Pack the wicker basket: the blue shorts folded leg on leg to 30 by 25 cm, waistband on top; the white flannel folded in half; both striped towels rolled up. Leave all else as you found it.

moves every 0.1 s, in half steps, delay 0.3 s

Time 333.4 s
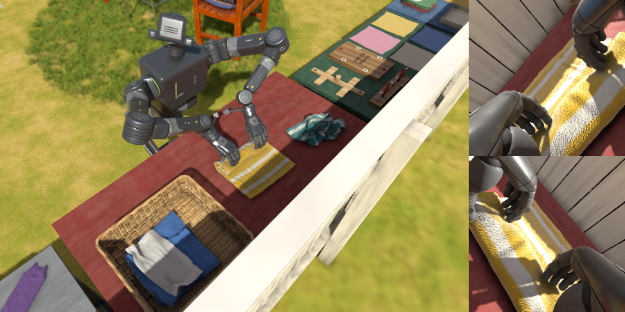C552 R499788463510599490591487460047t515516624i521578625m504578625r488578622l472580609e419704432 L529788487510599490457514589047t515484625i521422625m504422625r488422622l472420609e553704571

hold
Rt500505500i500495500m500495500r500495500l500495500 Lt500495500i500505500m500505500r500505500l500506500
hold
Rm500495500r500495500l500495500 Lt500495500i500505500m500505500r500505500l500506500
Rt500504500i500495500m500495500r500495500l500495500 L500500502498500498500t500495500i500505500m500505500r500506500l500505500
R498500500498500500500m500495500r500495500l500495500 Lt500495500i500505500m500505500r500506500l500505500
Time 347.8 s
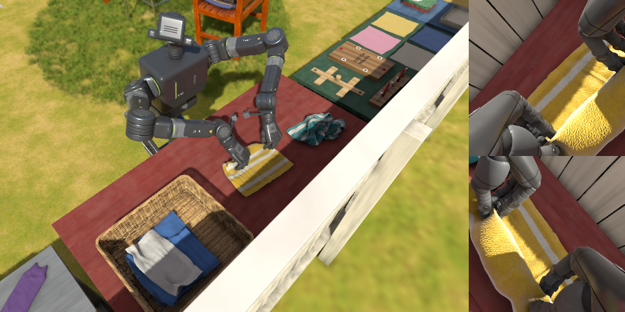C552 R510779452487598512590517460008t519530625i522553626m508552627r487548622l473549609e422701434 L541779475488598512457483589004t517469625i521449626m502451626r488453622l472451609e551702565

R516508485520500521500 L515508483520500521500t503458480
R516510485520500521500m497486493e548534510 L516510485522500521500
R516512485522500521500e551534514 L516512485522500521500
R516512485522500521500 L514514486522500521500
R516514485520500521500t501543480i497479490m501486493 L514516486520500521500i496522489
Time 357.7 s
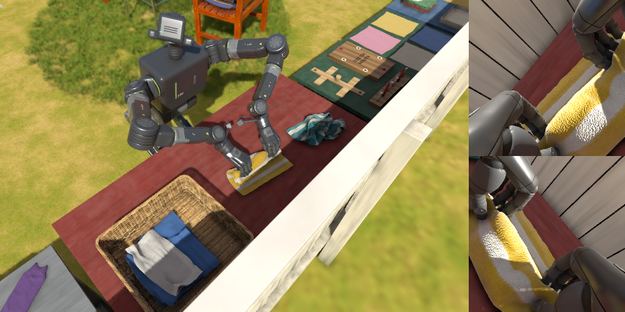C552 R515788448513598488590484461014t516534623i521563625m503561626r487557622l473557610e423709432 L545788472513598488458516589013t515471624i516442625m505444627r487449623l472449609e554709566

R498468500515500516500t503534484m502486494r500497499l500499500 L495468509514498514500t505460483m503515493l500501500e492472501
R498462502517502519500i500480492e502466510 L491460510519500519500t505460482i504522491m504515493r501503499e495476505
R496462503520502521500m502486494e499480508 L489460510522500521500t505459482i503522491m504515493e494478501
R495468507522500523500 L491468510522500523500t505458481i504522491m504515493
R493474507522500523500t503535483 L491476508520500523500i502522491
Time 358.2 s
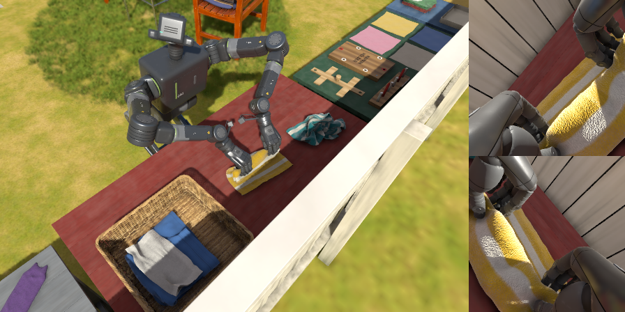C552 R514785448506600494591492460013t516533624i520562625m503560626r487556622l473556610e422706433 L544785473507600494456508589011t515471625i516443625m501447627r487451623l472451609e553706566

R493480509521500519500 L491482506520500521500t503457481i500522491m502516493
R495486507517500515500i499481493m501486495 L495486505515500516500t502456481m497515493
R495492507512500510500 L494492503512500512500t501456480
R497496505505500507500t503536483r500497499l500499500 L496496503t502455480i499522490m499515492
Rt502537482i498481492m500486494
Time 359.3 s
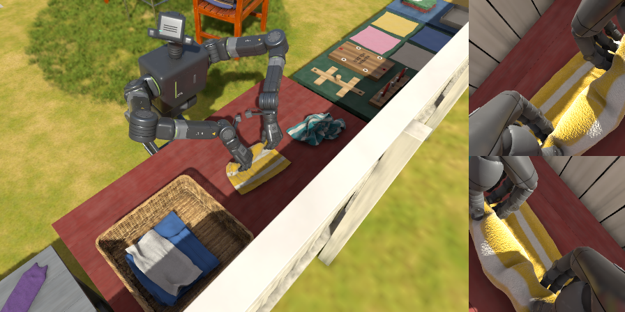C552 R512778451485598514590520461013t517532624i521560625m503558626r487554622l473555610e424702434 L541778475485598514458481588010t518473626i521446626m506449627r487453622l472451609e551703565

R509508492515500516500t503538482 L507508493517500517500e495518468
R510510488519502519500 L511510490520500521500t502454479e494524463
R512510488522502521500 L512508488522500521500e491528457
R516508485522500523500i499481493r501498500 L516508485522500521500
R519506483520500523500 L517506483522500521500
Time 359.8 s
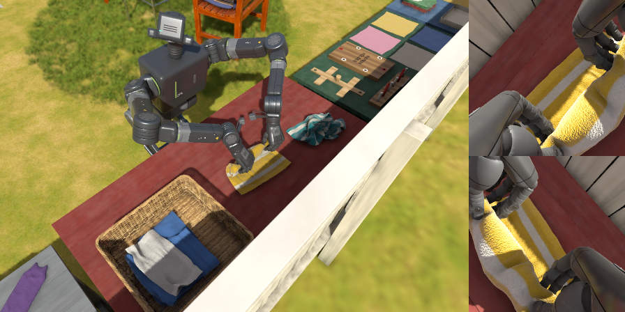C552 R513780450477595522588530463012t517532624i520560625m503558626r487554622l473554610e426705434 L542780475477595522460470586010t518473626i521447626m506449627r488453622l472451609e551706562

R519508481520500523500i500481493r500498500 L519510483522500523500
R519512481520500521500t503539482r500498499 L519512481522500521500
R519514481522500521500m501487495 L519514481520500521500
R517518483519500519500i500481492r500498499l500499500 L517516483519500519500
R514516487515500516500m501486494r500497500 L514516487515500516500
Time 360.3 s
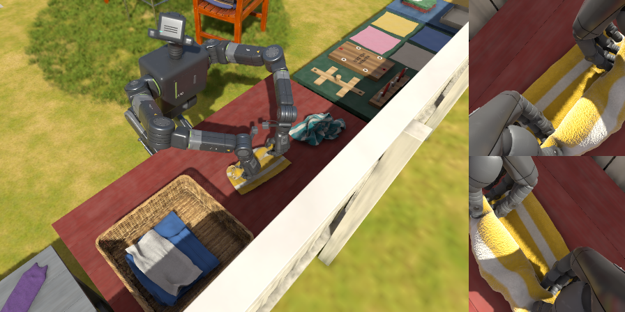C552 R517782445459582539579553471012t517531625i520559625m503557626r487553622l473554610e440715437 L546782471459582540468447578009t518472626i521447626m506449627r488453622l472451609e547716548

R509512492510500511500 L509514490512500510500
R504504497505500505500t502541480
Rl500499500
hold
R498498502
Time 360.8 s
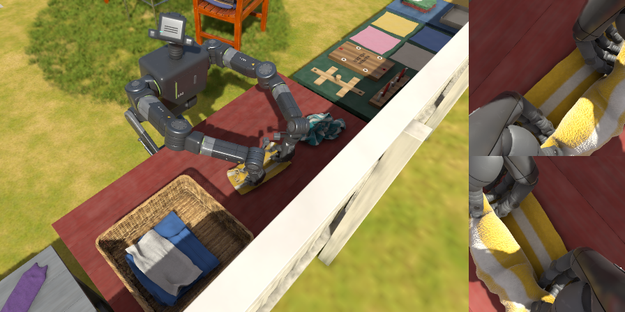C552 R520785443451572548573565477011t519530625i524558625m502556626r487552622l473553610e450723443 L549785467451573548475435572009t518472626i521448626m506449627r488453622l472451609e540725536

hold
L498498502500500502500
Rt501540482i496482493 Lt502456481i498520491
R498494500498500498500t499529489i497491496m502496497r500506500l498507501 L498496502498500498500t500467488i499509495m498505496r499492501l498493501
R498492500495500495500t497504498i498508500m501512500r500514501l498517501 L498492502495500495500t498492497i500489500m498485500r499481502l497481502
R498486500490500489500t497485499i500519500m501518499r500524500l500525500e482480487 L499486504490500489500t497511499i500479500m498476499r499473500l500471500
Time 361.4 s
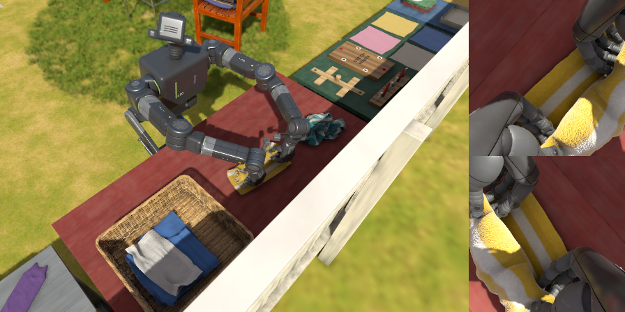C552 R520786443450572548573565477011t519530625i523558625m502556626r487551622l472552610e451724444 L549786467450572548475435572009t518472626i521448626m506449627r488453622l472451609e539726534

R498484502487500486500t496481499i500518500m502514499r501519499e473470484 L499484504487500486500t497518499i500478499m500480499r500480499l502477499
R500482502483500485500t498482499i500515500m502516499r501510499 L500482502483500483500t498518499i500480499m500483498r501491499
R500482500483500483500t499493499i500505500m501508500r500507499l501506499 L500482500483498483500t500508499i500491499m500492499r501492499l501495499
R498482500483500481500t500499500i500499500m500503500 L500480500481500483500t500501500i500499500e517462538
R498480502483500481500t500502500 L498482502481500483500t500498500e516466534
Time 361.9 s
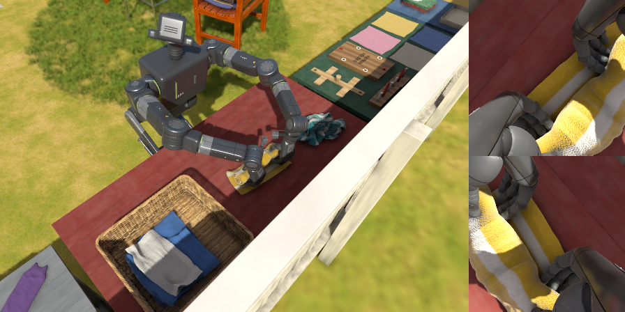C552 R521784442455578544576559474039t515520625i521575625m503572625r487573622l471575610e447720441 L549784467455578544471441575037t515480625i521428626m504428626r486428622l471424610e543722539

R496480503483500483500r500501500 L497478505481500481500t500498500
R497478505483500483500 L495480505483500483500
R495478505483500483500 L497476505483500483500
R495476505481500481500 L495476505483500483500
R495474505481500481500 L495474505481500481500
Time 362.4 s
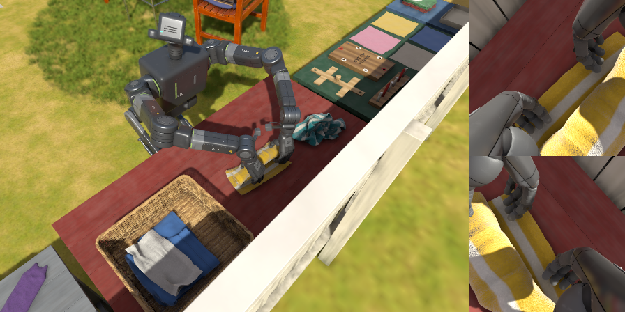C552 R521781442467589532584543467051t515514624i521579625m504579625r487580621l472581609e439712438 L550781467467589532464457583051t515486624i521420625m504420625r487420621l472419609e548714549

R495476505483500483500 L495476505481500481500
R494480503483500483500 L497480505483500483500
R496484503483500483500 L497484505483500483500e500470522
R495488505481500481500 L497488505483500483500
R495492507483500481500 L495490507481500481500
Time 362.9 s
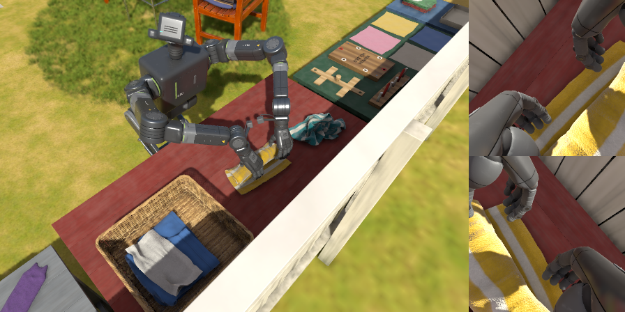C552 R521776442481597518589524462050t515514624i521579625m504579625r487580622l472581609e431705436 L550776467482597518458476588051t515486624i521421625m504420625r487420621l472419609e550706557

R493496507483500483500e482478503 L493496507483500483500
R493496507483500483500 L491496510483500483500
R491494508481500483500 L491496510483500483500e505498515
R489496510483500483500 L489494510481500481500e512510522
R490496512483500483500 L489496510483500483500e513518518
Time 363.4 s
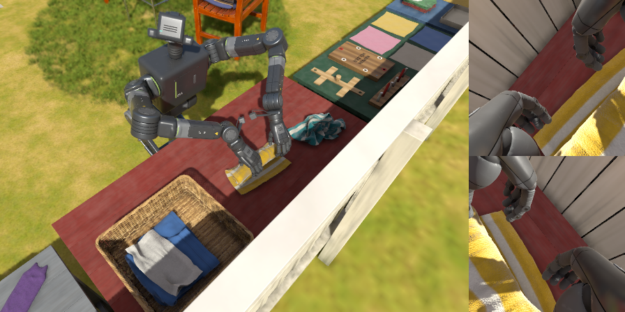C552 R521774442496600504591505460050t515514624i521579625m504579625r487580622l472581609e426700436 L549773467497600503456495590051t515486624i521421625m504420625r487420621l472419609e549700563

R489500510485500484500 L489498510483500485500e511516514
R491498508486500486500 L493498507488500488500
R495498505490500489500 L495498505490500489500
R497498505
hold
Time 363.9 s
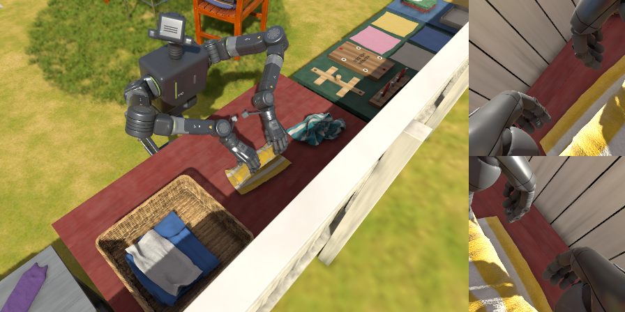C552 R519773444511599490591486460050t515514624i521579625m504579625r487580622l472581609e422699435 L548773469511599490457514589051t515486624i521421625m504420625r487420621l472419609e551701568

hold
L498498502
hold
R495498505t500502500i500499500r500498500l500499500 L495498505t500498500i500501500r500502500l500501500
R488502512498500498500t501508500i500496500m500499500 L490502512498500498500t501492499i500504500m500501500
R477508522495500497500t500502500i500499500m499500500 L479508522495500495500t500498500i500501500m500500501
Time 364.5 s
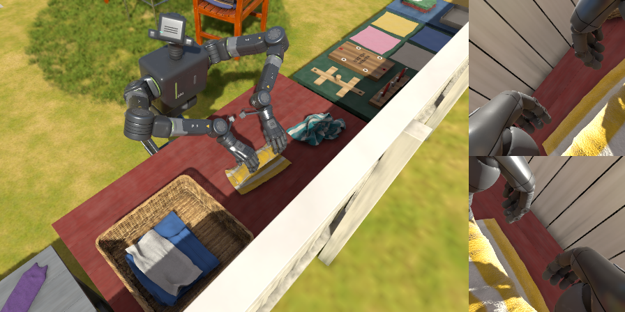C552 R519773444515598486590480461050t515514624i521579625m504579625r487580622l472581609e421700434 L548773469515598485458520588051t515486624i521421625m504420625r487420621l472419609e552702569

R471516531493500493500t500507500i500496500m500498500e493512493 L470516529493500493500t500493499i500504500m500503500
R469524532493500493500t500497500i500501500m500499500 L470524529493500493500t500503500i500499500m500502500
R474534527492500491500 L476532524493500493500
R481542517493500493500 L483542517493500493500t500504501
R488548512493500493500 L486548511493500493500e509538490
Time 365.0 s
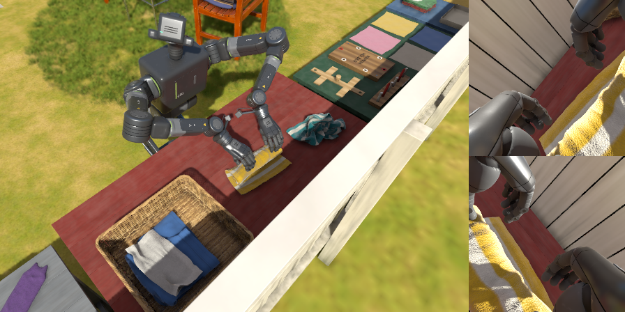C552 R515775448518597483589476462042t515520624i521576625m504578625r487578622l472580609e419701433 L544775473518597482458524588042t515480624i521424625m504422625r487422621l472420609e553704571

R491546510493500493500 L491546508493500493500
R495538507495500495500 L493538505495500495500
R497524505497500496500 L497526505497500496500
hold
hold
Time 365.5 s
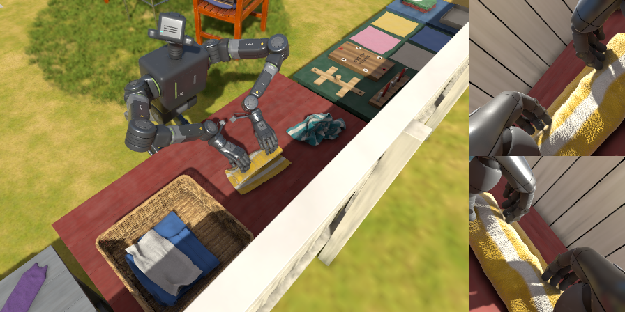C552 R511787452524594477588468463047t515516624i521578625m504578625r487578622l472580609e421712430 L540786476524594476460532586047t515484625i521422625m504422625r487422621l472420609e556714570

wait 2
Rt500500501 Li500501500
hold
Ri500499500 Lt500500499
R498500500t500505500i500495500m500496500r500495500l500496500 Lt500495500i500505500m500504500r500505500l501505500
L498500500
Rt500506500i500495500m500496501r500495500l500495500 Lm500504500r500505500l500505500
R500500500t500505500i500495500m500496501r500495500l500495500 Lt500496500i500505500m500504500r500505500l500505500
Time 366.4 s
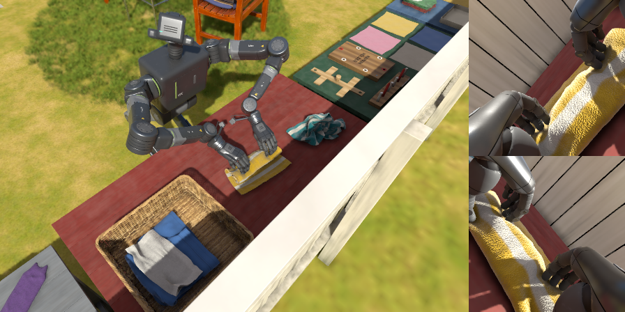C552 R511788452525594476587468464047t515516625i521578625m504578625r487578622l472580609e421714430 L540788476525594476460532586046t515483624i521422625m504422625r487422621l472420609e556715570

Rt500505500i500494500m500495500r500495500l500495500 Lt500496500m500504500r500505500l500505500
Rt500505500i500494500m500494500r500495500l500495500 Lt500496500i500505500m500504500r500505500l500505500
Rt500506500i500493500m500494500r500495500l500495500 Lt500495500i500505500m500504500r500505500l500505500
Rt500506500i500493500m500494500r500495500l500495500 Lt500495500i500505500m500505500r500505500l500505500
Rt500506499i500492499m500493499r500495500l500495500 Lt500494500i500506500m500505500r500505500l500505500
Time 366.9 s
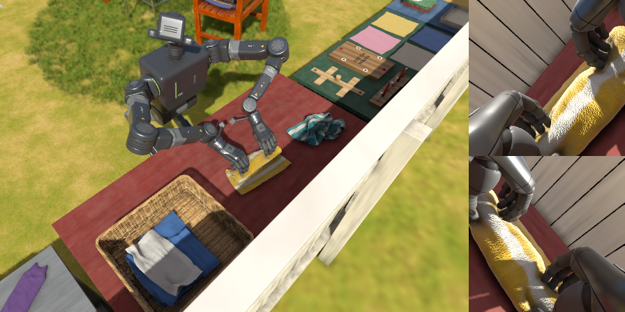C552 R511788451525594476587468464034t515523625i521573626m504572626r487570622l472573609e421714430 L540788476525594476460532586034t515478625i521428625m504429625r487430621l473428609e556715569

Rt500506499i500492499m500493499r500495500l501494500 Lt500494500i500506500m500505500r500505500l500505500
Rt500506499i500492499m500493499r500495500l501494500 Lt500493500i500507500m500505500r500505500l500505500
Rm500493499r500494500l500494500 Lt500493499i500508499m500506499r500505500l500505500
Rt500506499i500493499m500493499r500494500l500495500 L500500502t500491499i500509499m500506499r500505500l500505500
Rt500501500i500493500m500493499r500494499l500495500 Lt500496499i500505499m500506500r500506500l500505500
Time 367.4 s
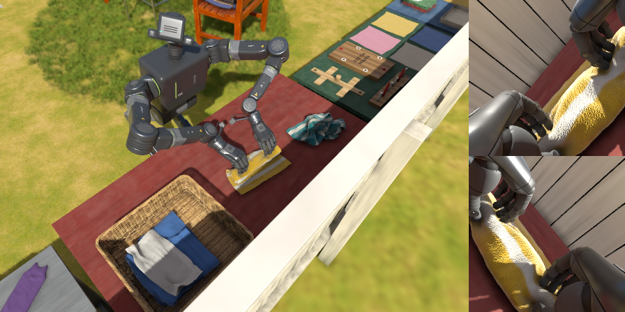C552 R511788451525594476587468464020t515530625i521565626m504565626r487563622l472565609e421714430 L540788476525594476460532586025t515473625i521432626m504434626r487437622l472436609e556715569

Ri500493499m500498498r500493499l500494500 Lm500506500r500506500l500505500
Rt500502499i500491499r500493499l500494500 Lm500507499r500506499l500506500
Rt500505499i500493499m500497499r501496500 Lm500508499r500507499l500506500
Rt501519494i499489496m500493498l501500500 Lm500508499r500507499l501506500
Rt503532488i498483492m500490497l500501500 Lt501486497i500508498m500505498r501500499l501498500
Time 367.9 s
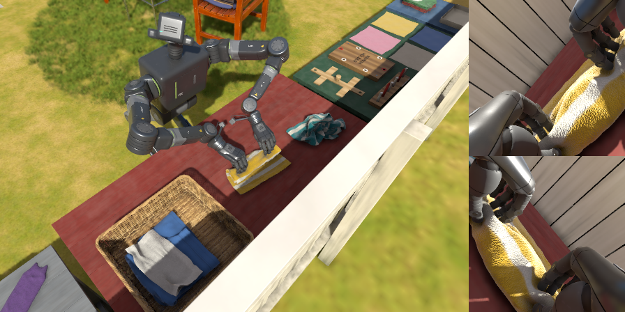C552 R512788451525594476587467464017t515528625i521560627m504561626r487555622l472555610e421714430 L540788476525594476460533586019t515472625i521436626m504440627r487445623l472445609e556715569

Rt504539482i498478490m501488495r500497499 Lt502471491i500516495m501508495r501499499
Rm501489495 Lt504460483i499522492m501511493
Lt504461481i499522491m501513493l500499500
Ri499478490m500489495r500497499l500499500 Lt504464482r500502500
Rt504534483m501488495r500496499 Ll500501500
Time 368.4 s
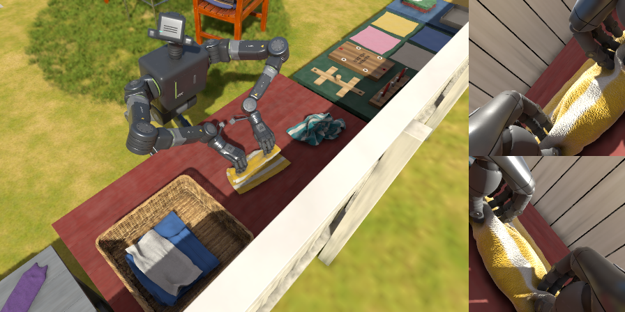C552 R511788452525594476587467464007t516536624i521557626m504558625r487553623l472553610e421714430 L540788476525594476460533586012t516467625i521439626m504442627r487447622l473447609e556715569

R498504500i499477490m501488495l500498500 L498502502m501515493r500503499
Lr500504499l500501500
Rt504534483r501497499 L498504502
R498504500i499477490m501488495 Lt503464482
Rt504535483r501497499 Li497521491
Rm500487495 L498504502
R498506498i499476489 Ll500501500
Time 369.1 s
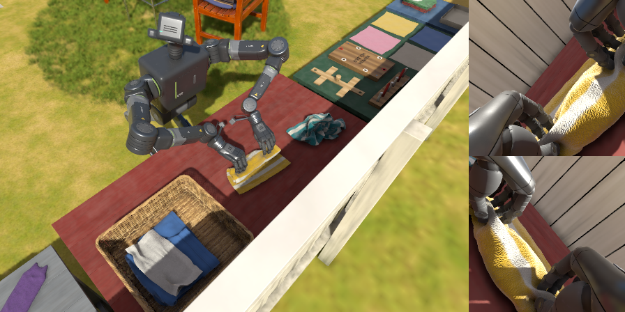C552 R511788452525594476587467464006t516536624i521557626m504558626r487552623l472551610e421714430 L540788476525594476460533586009t516465624i523440626m503442626r487447623l473447609e556716569

Rt504535482r500496499l501499500 Lt503464482
R498506498t504536482
Rm502487494 L498506502
Rl500499500
R498506500
Rr501497499
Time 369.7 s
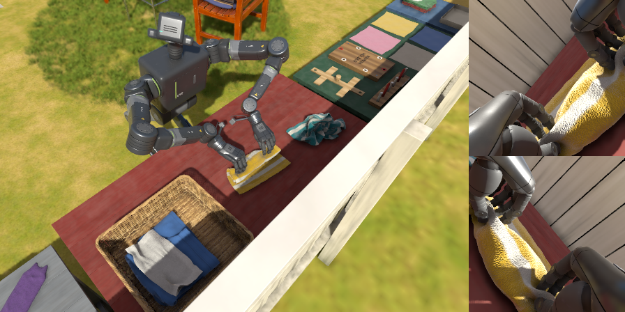C552 R511788451525594476587467464005t517536624i522556626m503557626r487550623l473550610e421714430 L541788476525594476460533586009t517465624i525440626m503442626r487447623l473448609e556716569

R498508502 L498506502
hold
L498508502
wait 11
R500500500505500505500e503486504 L498500500505500503500
R500492500508500511500e501472506 L500492500510500509500
R502480498515500516500e502456512 L502480500514500514500
R504472497519500519500 L504470499519500519500
R503466495522500523500 L506464497522500523500
